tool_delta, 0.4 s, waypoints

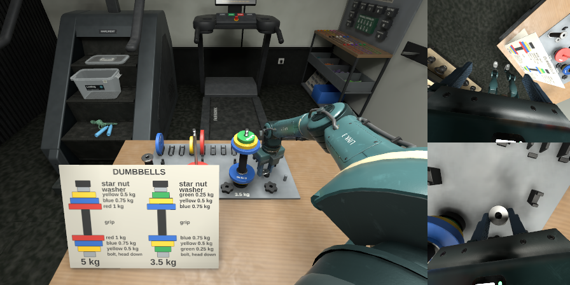R 208 631 599, -2 100 1, 91 1 42, 40. L -451 161 225, 0 100 0, 81 0 59, 110. Base. Head -36 39. Camera 657, 0 63 78, 100 0 0

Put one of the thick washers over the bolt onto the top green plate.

R496499461504502492490 B500500500
